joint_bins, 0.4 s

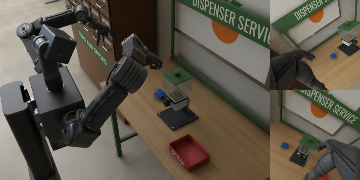R joints 144 17 -118 106 -75 57 -91, 472 27 1181, -5 20 -98, 100 -4 -6, 81, tips 13 -11 103, 20 89 104, 5 90 105, -8 34 55, -18 33 50. L joints 44 110 -25 117 109 -65 25, 397 401 1162, -2 -20 -98, -100 -6 3, 81, tips 13 11 103, 20 -89 104, 5 -90 105, -8 -34 56, -18 -33 50. Torso joints 720. Base. Camera 1 -973 1945, 29 73 -62, 91 -42 -7

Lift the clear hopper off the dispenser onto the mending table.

92 161 110 122 109 77 134 255 128 128 128 128 128 128 128 128 128 128 128 128 128 128 128 99 73 153 116 111 126 176 255 128 128 128 128 128 128 128 128 128 128 128 128 128 128 128 128 128 128 128
